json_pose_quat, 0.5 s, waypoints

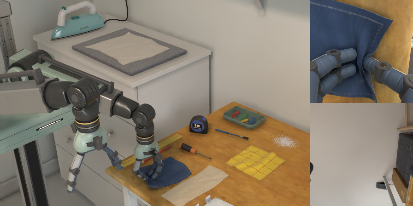R 626 23 275, 0 0 -100, 0 100 0, 126, tips 0 -75 146, 12 74 147, -12 74 147. L 455 333 15, 0 0 -100, -15 -99 0, 9, tips 0 12 142, 12 -14 144, -12 -14 144. Camera 1554 -523 1056, -68 56 -48, 66 75 -6
{"right": {"position": [0.626, 0.023, 0.275], "rotation": [0.000, 0.000, -1.000, 0.001], "gripper": 0.126, "thumb": [0.000, -0.075, 0.146], "index": [0.012, 0.074, 0.147], "middle": [-0.012, 0.074, 0.147]}, "left": {"position": [0.455, 0.333, 0.015], "rotation": [0.001, 0.997, -0.074, -0.002], "gripper": 0.009, "thumb": [0.000, 0.012, 0.142], "index": [0.012, -0.014, 0.144], "middle": [-0.012, -0.014, 0.144]}}

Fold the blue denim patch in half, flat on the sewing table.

{"left": {"position": [0.456, 0.340, 0.013], "gripper": 0.000, "thumb": [0.000, 0.007, 0.141], "index": [0.012, -0.009, 0.144], "middle": [-0.012, -0.009, 0.144]}}
